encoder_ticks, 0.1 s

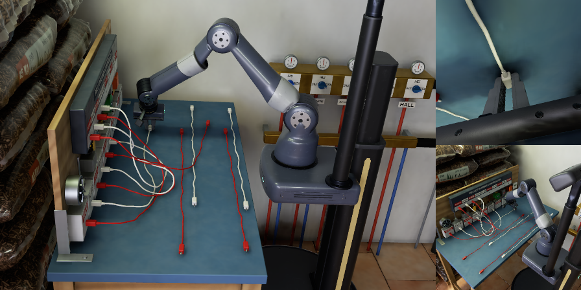R joints 13 55 71 -37 54 102, 580 -227 17, -1 -50 -87, 100 -3 1, 13. Torso joints 484. Base. Camera 448 1558 900, -7 -88 -47, -100 4 6
2191,2671,2861,1623,2658,3205,13,484,0,0,2048

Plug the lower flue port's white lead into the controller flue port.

2191,2660,2863,1626,2662,3194,0,485,0,0,2048
